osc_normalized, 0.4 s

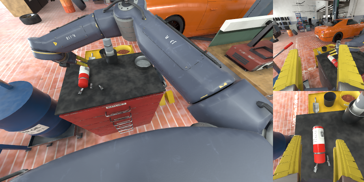R 649 246 154, 63 3 -78, -13 -98 -14, 97. L 420 532 445, 93 -37 -7, -37 -93 3, 110. Camera 89 -17 538, 55 -14 -83, -24 -97 0

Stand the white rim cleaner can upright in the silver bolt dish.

[0.011, 0.039, -0.293, -0.195, -0.085, 0.180, -0.75, 0.000, 0.000, 0.000, 0.000, 0.000, 0.000, -1.00]
